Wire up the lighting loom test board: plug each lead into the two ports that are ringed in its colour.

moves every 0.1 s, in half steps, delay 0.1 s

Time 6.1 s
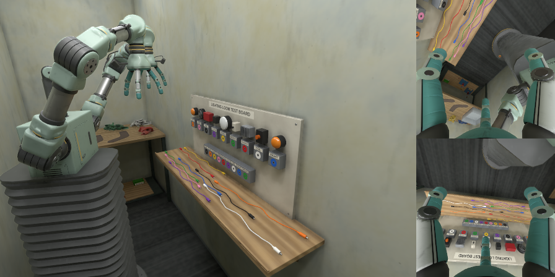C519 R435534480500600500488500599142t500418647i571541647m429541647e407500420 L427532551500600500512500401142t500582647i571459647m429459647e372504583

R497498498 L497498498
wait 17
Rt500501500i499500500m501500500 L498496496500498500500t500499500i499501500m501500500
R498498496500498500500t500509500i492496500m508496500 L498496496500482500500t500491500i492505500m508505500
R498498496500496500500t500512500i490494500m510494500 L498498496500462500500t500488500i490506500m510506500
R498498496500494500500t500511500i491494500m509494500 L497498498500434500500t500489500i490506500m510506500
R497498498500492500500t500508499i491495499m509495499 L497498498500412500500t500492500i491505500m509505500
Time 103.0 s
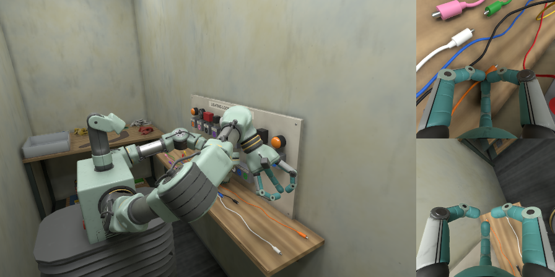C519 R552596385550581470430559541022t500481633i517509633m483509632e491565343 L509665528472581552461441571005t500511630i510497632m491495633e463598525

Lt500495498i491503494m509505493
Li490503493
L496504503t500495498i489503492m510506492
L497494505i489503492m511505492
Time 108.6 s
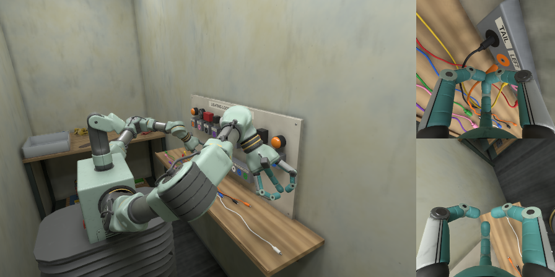C519 R552596385550581470430559541022t500481633i517509633m483509632e491565343 L488641572553580529570440538001t500507630i509497633m492497633e389591576

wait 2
L509498505500504500500
L518498508
L521500507501504498500
L518504501
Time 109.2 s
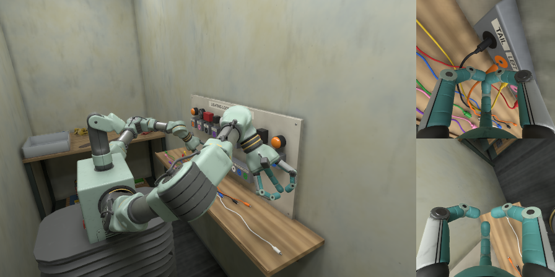C519 R552595385550581470430559541022t500481633i517509633m483509632e491565343 L491641573554580528571440537001t500507630i509497633m492497633e391591576

L511508497
L509508496
L507504499
L506500501
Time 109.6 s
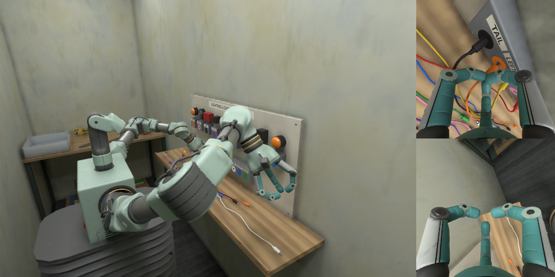C519 R552595385550581470430559541022t500481633i517509633m483509632e491565343 L493643573554579528571439537001t500507630i509497633m492497633e393592576

L506496506t500498499i490503493m510504493
L507492508t500497499i489504492m511505492
Lt500496498i488505491m512506491
hold
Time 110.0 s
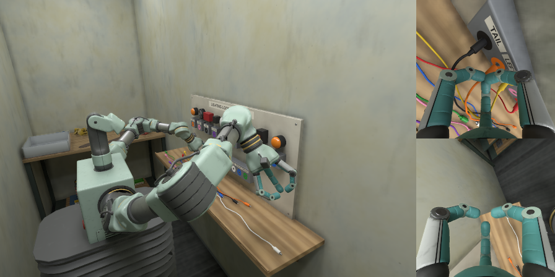C519 R552595385550581470430559541022t500481633i517509633m483509632e491565343 L493642573554580528571439537001t500506629i509496633m492496633e393592576

hold
hold
L509496505501500498500
L516496509502500496500
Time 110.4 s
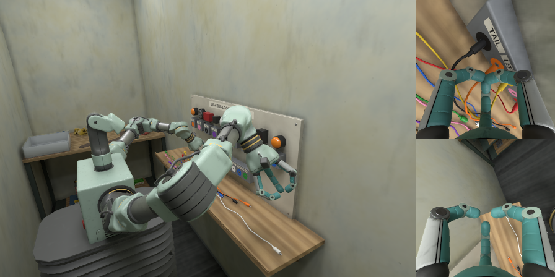C519 R552595385550581470430559541022t500481633i517509633m483509632e491565343 L493642574554580528570439537001t500506629i509496633m492496633e394592576

L521494512503500495500
L524494515
L524494515
L519500511
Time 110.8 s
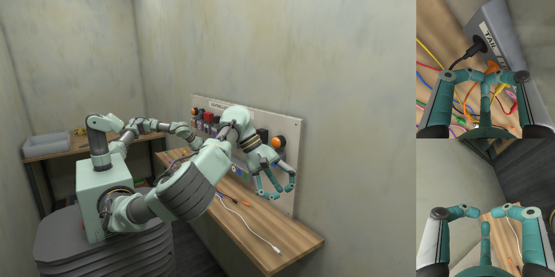C519 R552595385551581470430559541022t500481633i517509633m483509632e491565343 L495642575555579528570438537001t500505629i509494632m492494633e395593575

L505500503
L495502497
L493502496
hold
